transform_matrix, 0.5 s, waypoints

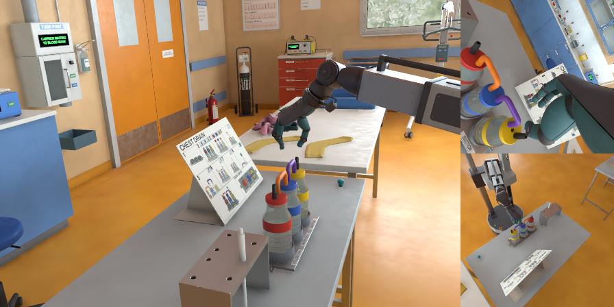R 757 -93 1038, 14 -22 -97, 85 53 0, 36, tips 15 22 121, 24 74 123, 6 73 123, -8 32 79, -18 32 70. Base. Camera 228 927 1374, 57 -77 -30, -82 -58 -6
matrix: -0.513 0.848 0.136 0.757 0.819 0.530 -0.218 -0.093 -0.257 -0.001 -0.966 1.038; gripper: 0.036; thumb: 0.015 0.022 0.121; index: 0.024 0.074 0.123; middle: 0.006 0.073 0.123; ring: -0.008 0.032 0.079; little: -0.018 0.032 0.070
base: 0.000 0.000 0.000

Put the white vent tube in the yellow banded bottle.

matrix: -0.731 0.650 0.209 0.714 0.626 0.760 -0.174 0.090 -0.272 0.004 -0.962 1.046; gripper: 0.038; middle: 0.006 0.074 0.122; ring: -0.008 0.032 0.078
